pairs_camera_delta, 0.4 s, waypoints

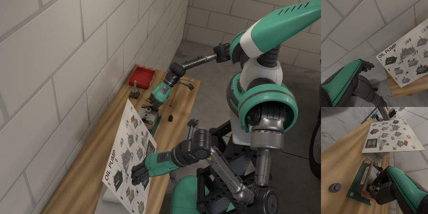R -22 2 1559, -38 59 71, -43 57 -70, 1, tips 13 35 123, 16 58 124, 6 44 71, -10 41 63, -21 40 57. L -16 215 943, -11 74 67, 99 14 0, 96, tips 15 12 123, 21 -106 124, 4 -106 125, -13 -107 122, -28 -104 102. Base. Camera 1132, 11 -74 -67

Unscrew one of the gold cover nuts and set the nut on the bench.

R: position x=+1 y=+1 z=-1 rotation rx=+2.4 ry=-16.2 rz=-14.7 grip=-1 thumb thumb_x=+4 thumb_y=+18 thumb_z=-6 index index_x=+3 index_y=-13 index_z=-5 middle middle_x=+0 middle_y=+0 middle_z=-6 ring ring_x=+0 ring_y=+0 ring_z=-4 little little_x=+0 little_y=+1 little_z=-3 | L: position x=+0 y=+0 z=+0 | base forward=+0 left=+0 turn_left=+0.0
